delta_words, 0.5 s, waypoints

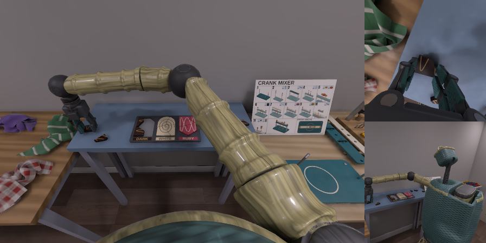R -468 539 522, 0 100 0, 98 0 19, 46. Head -16 44. Camera 567, 0 69 72, 100 0 0

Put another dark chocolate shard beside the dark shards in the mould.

R right 49 up 41 near 4 ccw 12 close 4
